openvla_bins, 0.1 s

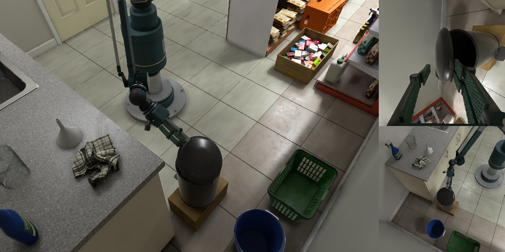R -37 66 1367, 69 68 25, -47 17 86, 70. Camera 1837, -3 -61 -79

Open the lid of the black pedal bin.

137 125 112 129 128 131 109
